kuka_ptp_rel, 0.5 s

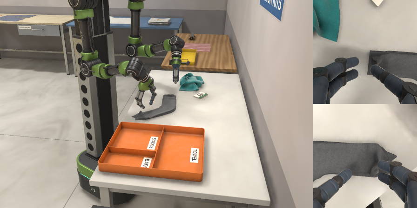R joints 2 -4 111 39 -96 110, 450 -163 76, 1 0 -100, -24 -97 0, 42, tips 0 -30 145, 12 29 146, -12 29 147. L joints 3 -11 123 34 -89 126, 414 175 102, 0 0 -100, 54 -84 0, 18, tips 0 17 144, 12 -18 145, -12 -18 145. Torso joints 666. Base. Camera 1372 -1285 762, -55 72 -43, 80 61 0

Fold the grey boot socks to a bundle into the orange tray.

R: PTP_REL {A1 -7.44, A2 6.52, A3 -7.68, A4 1.26, A5 -3.48, A6 -5.84}
L: PTP_REL {A1 16.88, A2 9.40, A3 -1.31, A4 5.90, A5 -14.56, A6 -7.68}
L: GRIP(29.9)
L: SET_thumb({thumb_x 0.0, thumb_y 6.2, thumb_z 2.0})
L: SET_index({index_x 0.0, index_y -4.6, index_z 1.3})
L: SET_middle({middle_x 0.0, middle_y -4.9, middle_z 1.2})
